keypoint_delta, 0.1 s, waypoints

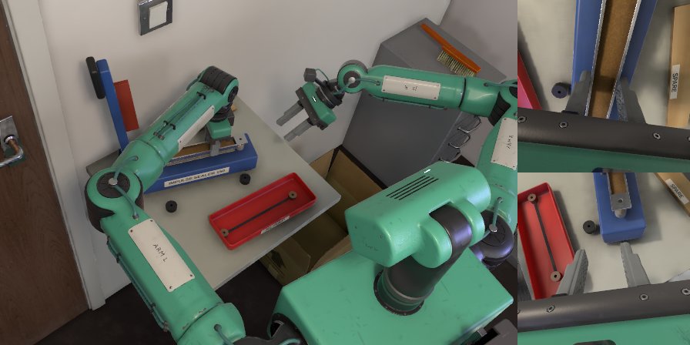R 203 1076 931, -66 71 -25, -36 -1 93, 41. L 22 1124 900, -1 100 -1, -35 0 94, 31. Base. Camera 1216, 10 80 59, 99 -12 0

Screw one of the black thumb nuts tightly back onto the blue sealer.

R500500500499500501499501501 L500514500503499491497499510 B500500500
